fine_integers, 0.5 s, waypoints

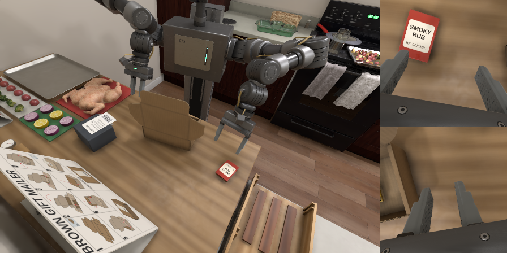R 518 -134 145, 39 -3 -92, -6 -100 1, 30. L 616 303 95, 40 -16 -90, -35 -94 1, 88. Base. Camera 1104 276 642, -68 -18 -71, -31 95 6
51798,-13350,14522,30559,-918,6274,2992,61582,30274,9510,29349,-5349,6664,8785,0,0,0

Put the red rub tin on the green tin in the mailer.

51826,-13339,14448,30562,-1006,6441,2992,66073,33571,8838,29086,-6324,6722,8785,-99,0,2
